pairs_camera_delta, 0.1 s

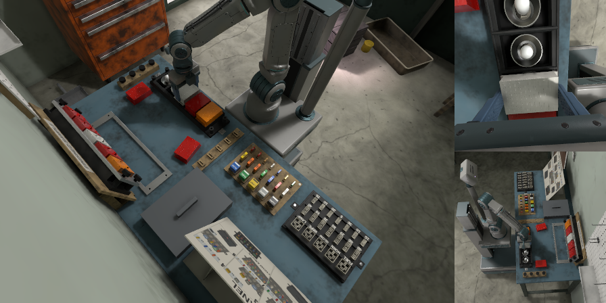R -159 -238 1031, -4 46 89, 70 -62 35, 83. Base. Camera 873, 5 -47 -88

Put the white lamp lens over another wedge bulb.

position x=-1 y=+4 z=+6 rotation rx=+0.0 ry=+0.2 rz=+0.4 grip=-13 | base forward=+0 left=+0 turn_left=+0.0
